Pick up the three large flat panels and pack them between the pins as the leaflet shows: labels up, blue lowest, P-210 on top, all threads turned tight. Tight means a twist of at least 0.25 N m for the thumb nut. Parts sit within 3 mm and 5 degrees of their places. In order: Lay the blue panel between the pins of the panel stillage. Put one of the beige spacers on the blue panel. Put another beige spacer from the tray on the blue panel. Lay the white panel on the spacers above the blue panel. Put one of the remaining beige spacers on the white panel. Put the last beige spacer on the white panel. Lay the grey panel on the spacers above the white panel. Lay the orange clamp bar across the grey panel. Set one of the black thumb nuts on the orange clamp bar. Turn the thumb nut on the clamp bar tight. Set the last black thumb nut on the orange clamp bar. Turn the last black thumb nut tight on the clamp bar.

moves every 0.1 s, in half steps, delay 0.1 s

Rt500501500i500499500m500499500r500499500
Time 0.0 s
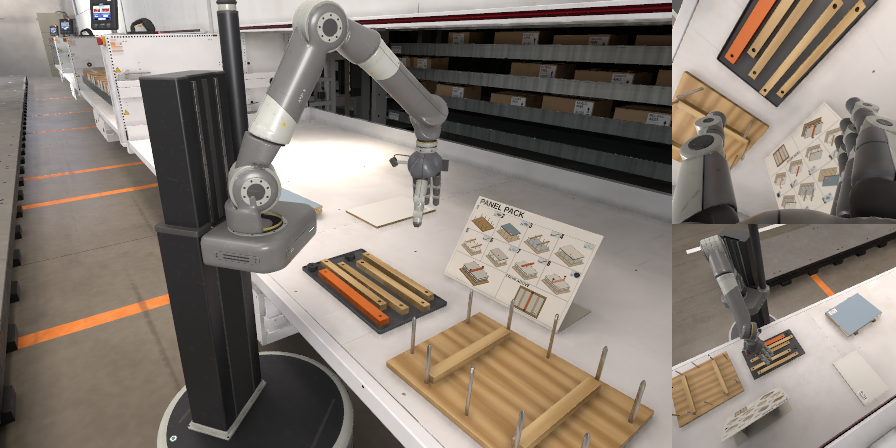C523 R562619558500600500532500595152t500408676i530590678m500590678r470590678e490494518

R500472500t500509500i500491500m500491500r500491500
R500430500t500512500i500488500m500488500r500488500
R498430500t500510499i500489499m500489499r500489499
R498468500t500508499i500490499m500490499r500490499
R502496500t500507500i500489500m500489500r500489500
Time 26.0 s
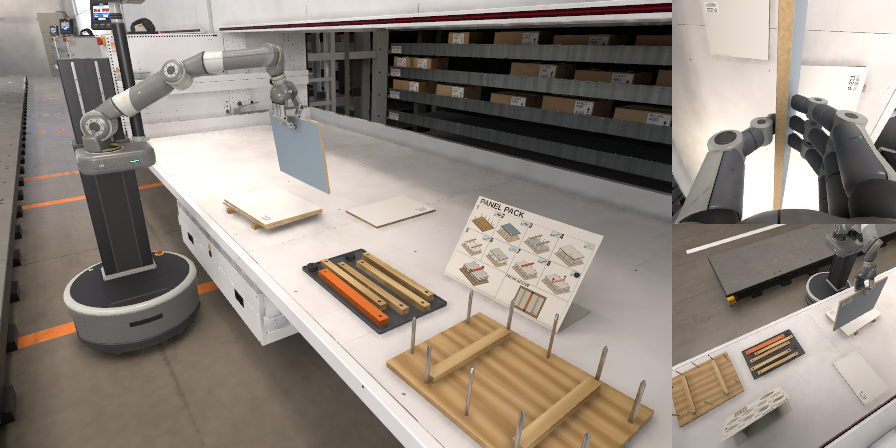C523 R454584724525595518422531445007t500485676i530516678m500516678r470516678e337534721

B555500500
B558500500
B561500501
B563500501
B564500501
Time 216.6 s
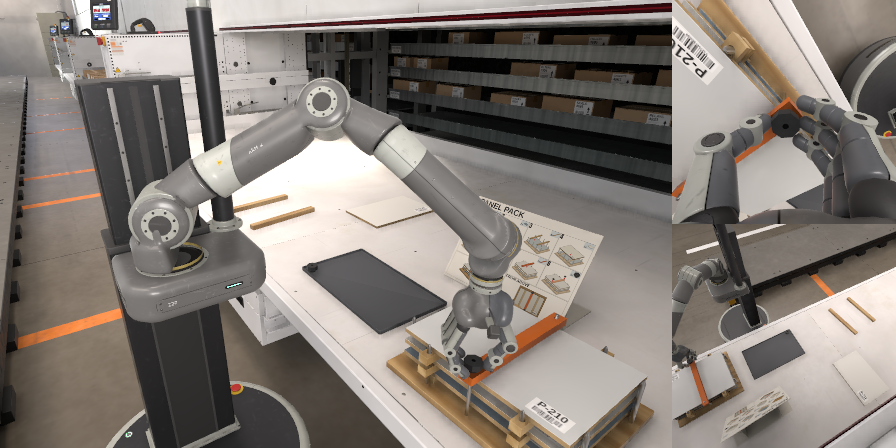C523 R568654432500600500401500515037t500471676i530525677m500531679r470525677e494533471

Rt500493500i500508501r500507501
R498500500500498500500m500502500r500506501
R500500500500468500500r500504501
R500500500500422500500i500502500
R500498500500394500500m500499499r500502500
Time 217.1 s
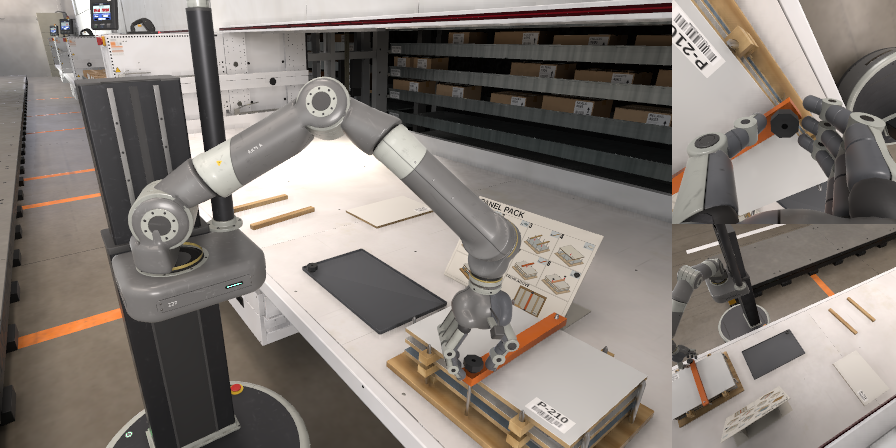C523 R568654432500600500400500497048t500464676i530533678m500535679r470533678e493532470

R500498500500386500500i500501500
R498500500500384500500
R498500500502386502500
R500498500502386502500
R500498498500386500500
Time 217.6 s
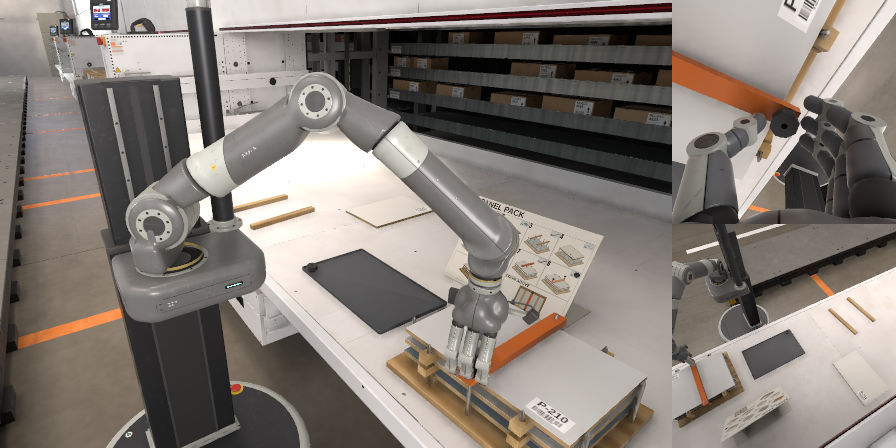C523 R568654432499600500457500410047t500464676i530534678m500534678r470535678e491528459

R498500500500386500500
R498500500502386500500
R500500498502386500500
R500498498500386500500
R500500500500388500500
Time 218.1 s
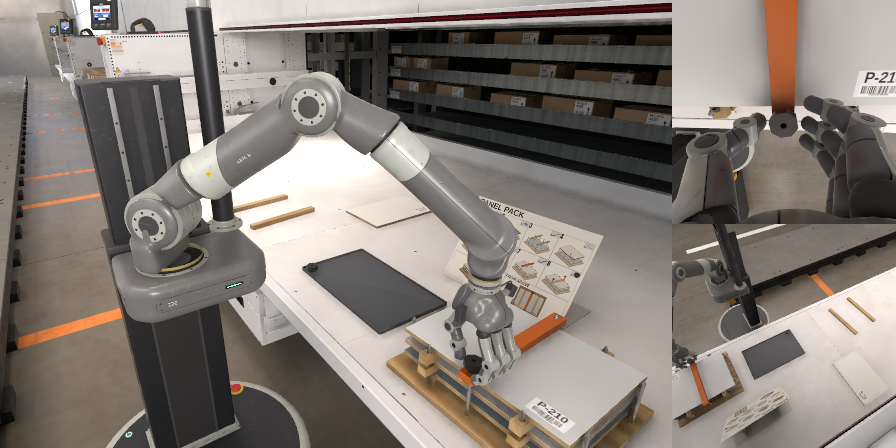C523 R568654432500600500561500421047t500463676i530534678m500534678r470535678e489526448

R500500500500390502500
R498500498500392502500
R500500498502392500500
R500500500502392500500
R500500498500392500500
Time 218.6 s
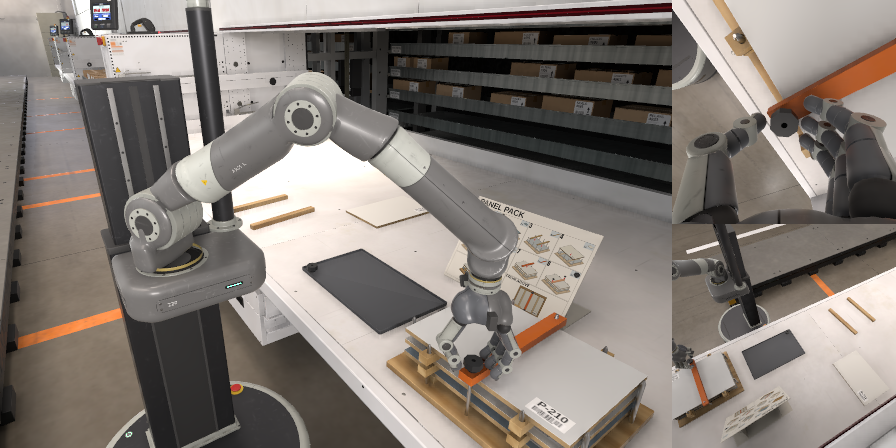C523 R568654432500600500599500514047t500463676i530534678m500534678r470535678e487527438

R500500500500392500500
R500500500500394502500
R500500500500396502500
R500500500500396500500
R500498498500396500500t500504500i500497500m500497500r500497500
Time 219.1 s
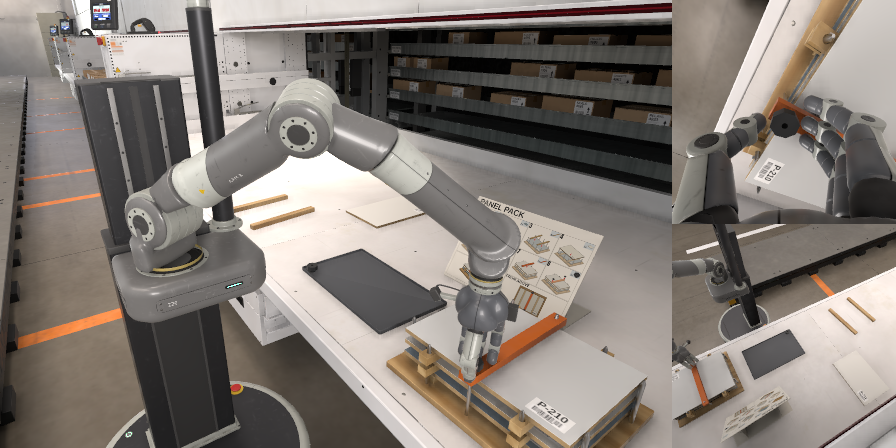C523 R568654432500600500539500592047t500463676i530534678m500534678r470535678e486529429

R500498500500398500500t500505500i500496500m500496500r500490500
R502500500500398500500t500505500i500496500m500496500r500495500
R500502500500428500500t500505500i500496500m500496500r500495500
R500500500500472500500t500505500i500496500m500501500r500497500
R500500500500526500500t500504500i500496500
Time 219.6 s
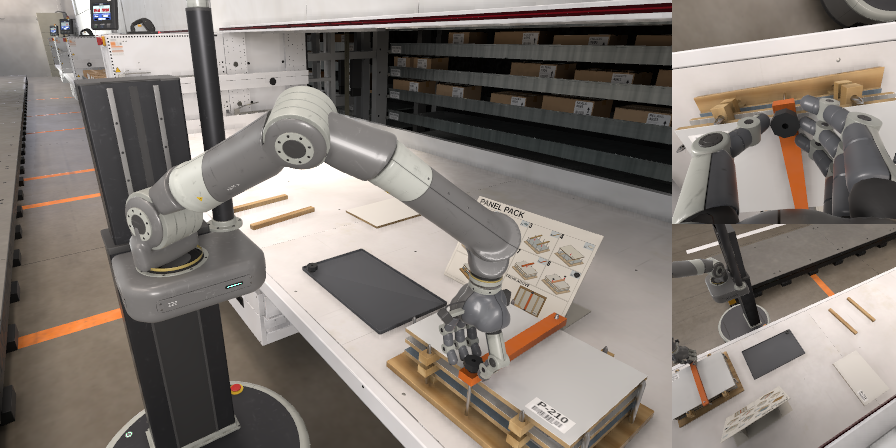C523 R568654432500600500459500591038t500469676i530529678m500531678r470528678e485532422

R500500498500574500500t500504499i500499500m500497500
R500500500500600500500t500510497i500497499m500492499r500496499
R498498502500606500500t500517494i500492498m500488498r500492498
R498498500500604500500t500513495i500494498m500491498r500494498
R498498502500604500500t500511496i500496499r500496499
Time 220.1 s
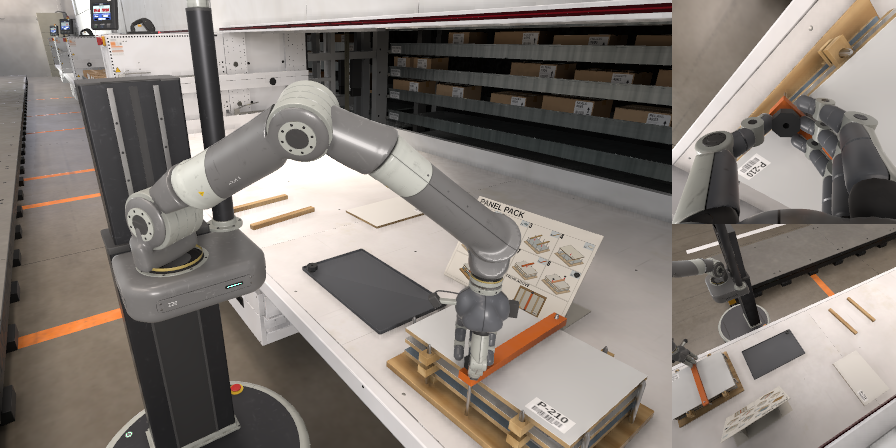C523 R568654431500600500534500594032t500475675i530522676m500530678r470521677e486530427

R501498504500604498500t500507498i500500501m500492498r500500501
R501498504500606498500t500506499i500502501m500493499r500501501
R503498503500608500500t500504499i500503501m500494499r500502501
R502500502500610500500t500504499m500495499r500502500
R502500502498608500500t500503499i500503500m500497499r500503500
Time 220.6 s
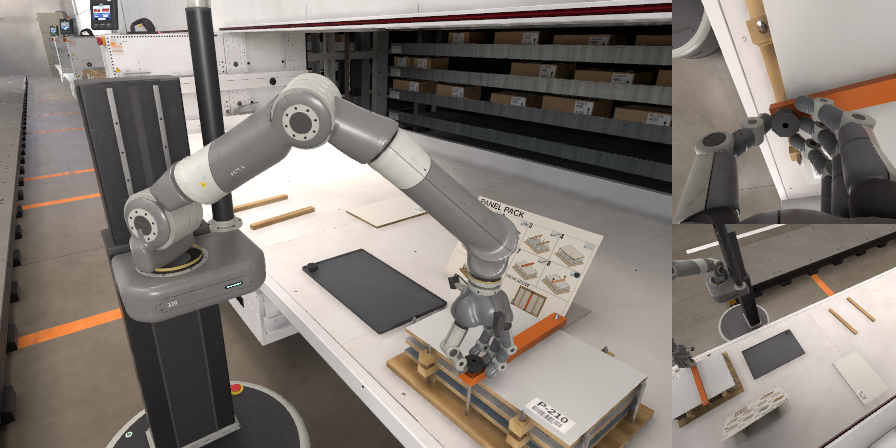C523 R567654432500600500598500520033t500473676i530523677m500529678r470520677e487527435

R502500502498608500500t500503499
R502500502500610500500t500504499
R502500502500612498500t500506498i500500501m500497499
R502500500500614498500t500508498i500498500m500496499r500498500
R502500500500614500500t500509498m500495499
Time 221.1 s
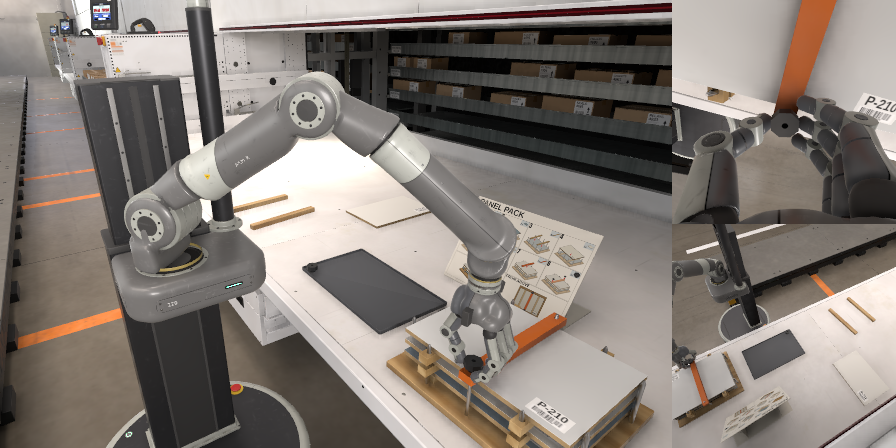C523 R567654432500600500565500424033t500472676i530525677m500529678r470523677e489527445

R504500499498614500500t500508498
R503500497498614500500t500507498
R503500497498616498500t500505498m500496499r500501500
R501500496498614498500t500504499i500501500
R501500496500614500500r500502500
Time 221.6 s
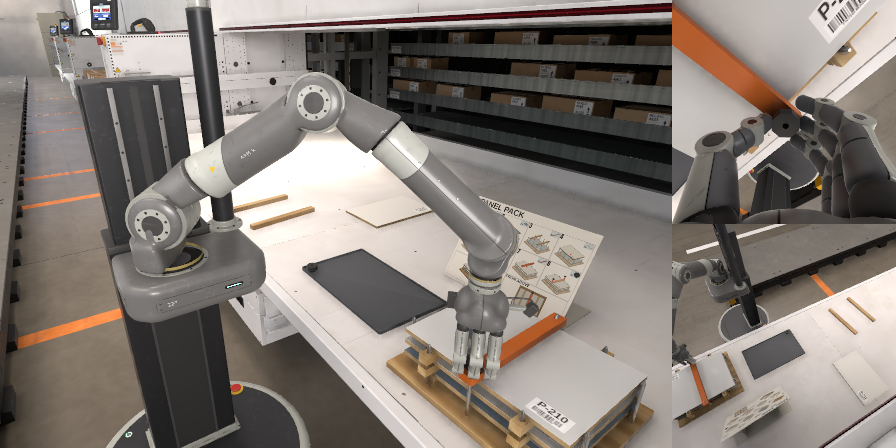C523 R568654433500600500462500407033t500473675i530523677m500529678r470521677e491528456

R501500496500614500500t500504499
R501500496498614500500t500504499m500497499
R499500496498616500500t500501500m500499500r500499500e509520551
R499500496500612500500t500499500m500501500r500499500
R497500497500574500500t500498500i500502500m500502500r500501500
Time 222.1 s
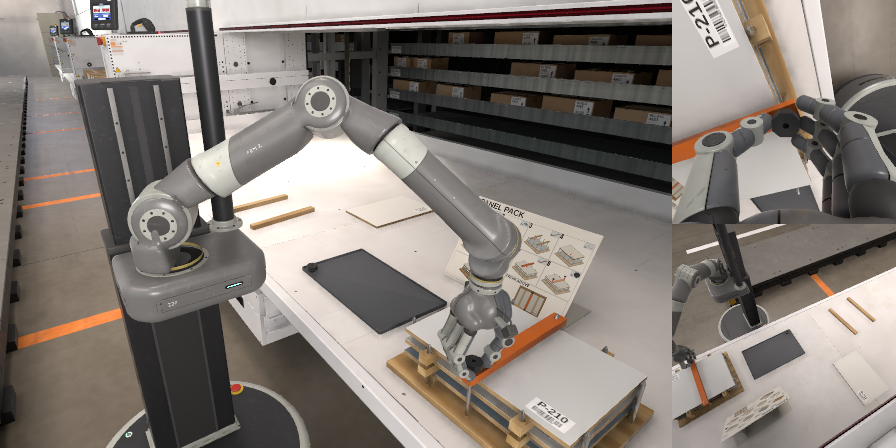C523 R568654432500600500400500492034t500472676i530524677m500530678r470522677e493531468

R498502498498528500500t500497500i500503500m500503500r500504500
R498502500t500496500i500505500m500504500r500505500
R500500500500500500500t500492500i500508501m500505500r500510501
Rm500502500
R500500500500488500500t500496500r500506501
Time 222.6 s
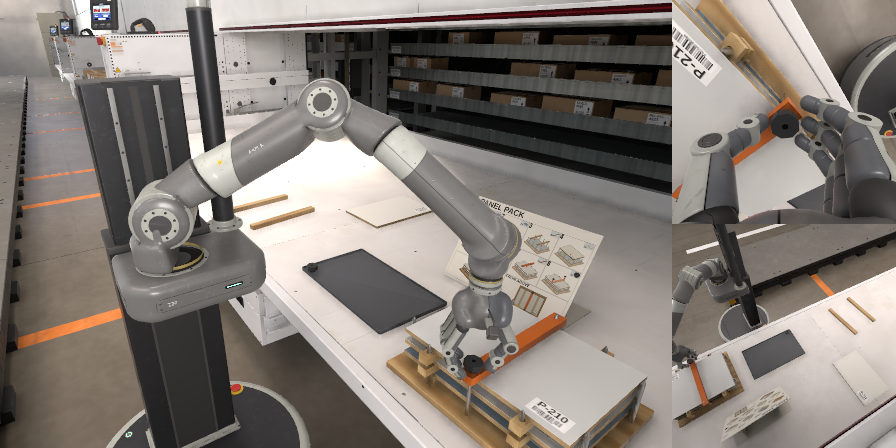C523 R568654432500600500401500515046t500466676i530531678m500535678r470530678e494533472

R498500500500446500500i500503500r500503500
R498500500500404500500
R500498500500388500500i500501500
R500498500500386500500r500501500
R500500500500386500500
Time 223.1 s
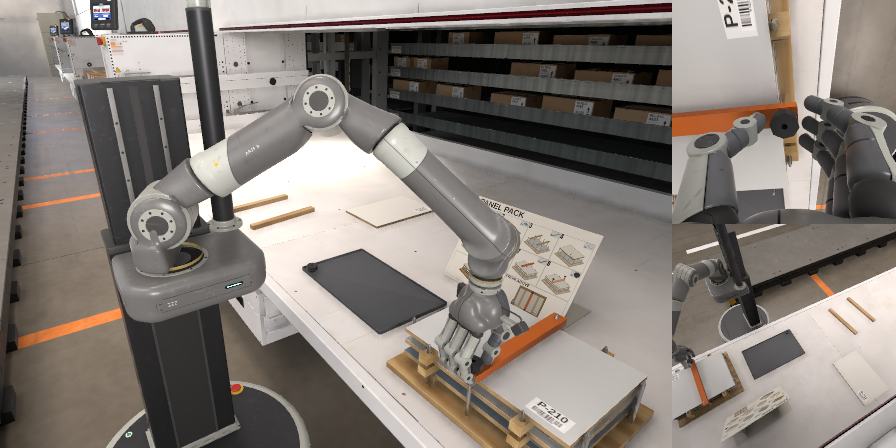C523 R568654432500600499416500446048t500464676i530534678m500535678r470534678e493530466

R498498500500386502500
R500498500502386502500
R500500500502386500500
R498500498502386500500
R498498500500386500500
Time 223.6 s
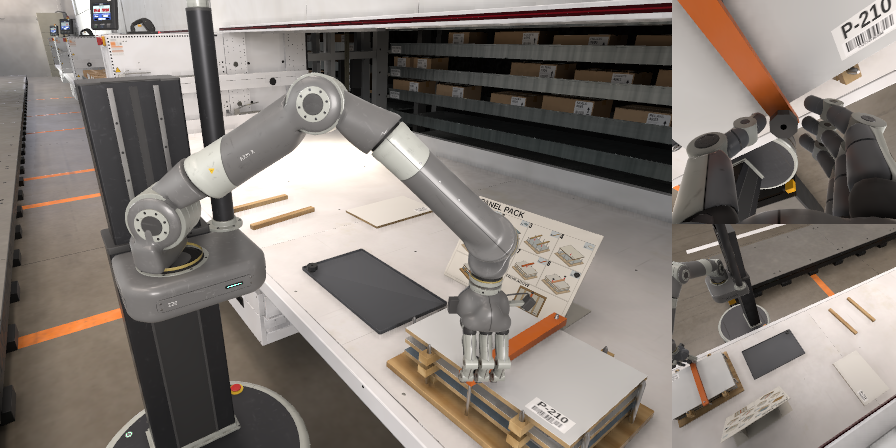C523 R568654432500600500510500401048t500464676i530534678m500535678r470534678e491527454

R500498498500386500500
R500500498500386500500
R500500500502388502500
R498500500502392502500
R500500498500392500500
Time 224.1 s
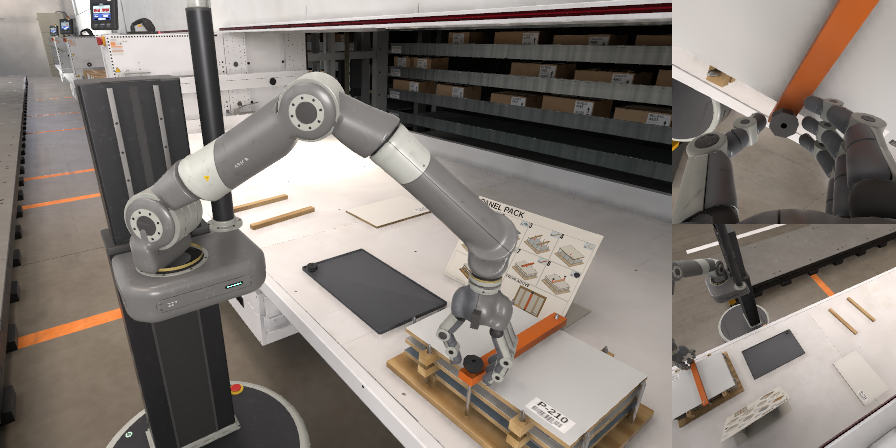C523 R568654432500600500593500463048t500464676i530534678m500535678r470534678e489527443

R500500498500392500500
R500500498500392500500
R500500500500392500500
R500500500500392500500
R500500500500394502500
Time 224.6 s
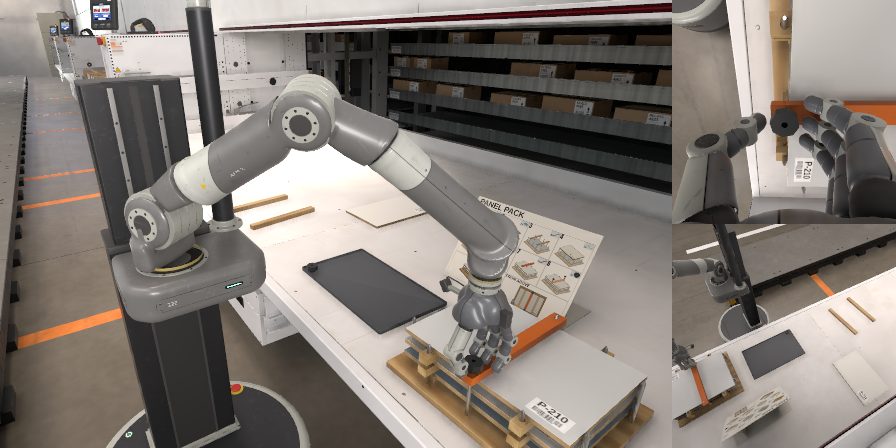C523 R568654432500600499579500562048t500464676i530534678m500535678r470534678e487528434

R500500498500396502500
R500500500500398500500
R500500500500396500500t500505500i500495500m500494500r500495500
R500500500500396500500
R502500500502410500500t500505500i500495500m500494500r500495500
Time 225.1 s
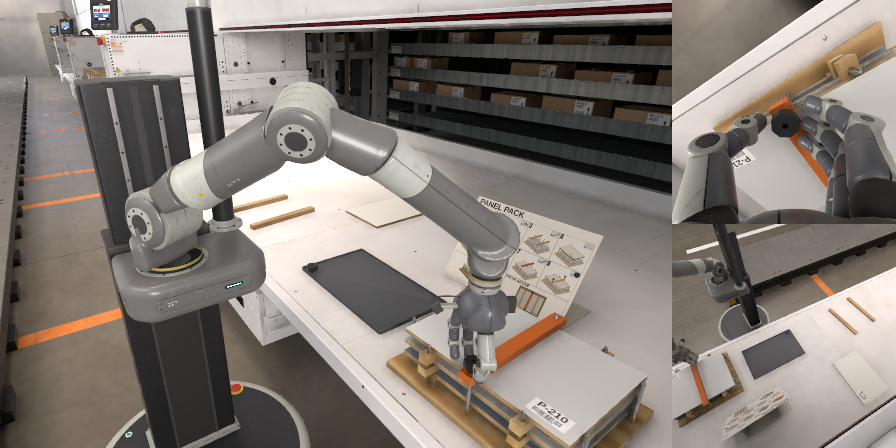C523 R568654432500600499490501599044t500465676i530532678m500532678r470532678e485531426

R500500500500450502500t500505500i500495500m500494500r500495500
R500500498500498500500t500505500i500495500m500499499r500495500
R500500498500552500500t500503499i500499500m500497499r500499500
R498500498500590500500t500509497i500498499m500493498r500498499
R500500500500602500500t500514495i500495498m500490497r500495498
